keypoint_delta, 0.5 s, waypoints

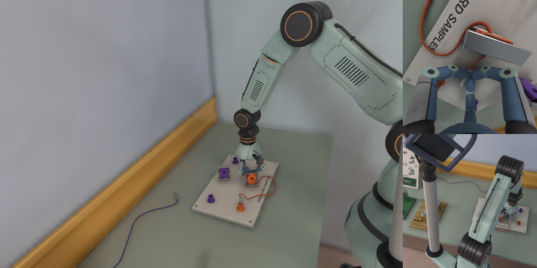R 124 639 829, 0 100 0, -98 0 21, 7, tips 0 -13 132, 9 6 131, -9 7 131. Base. Camera 1460, -5 47 88, 100 10 0

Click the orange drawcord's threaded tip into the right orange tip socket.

R512504532493500500509500502t500503498i498498498m502498499 B500500500
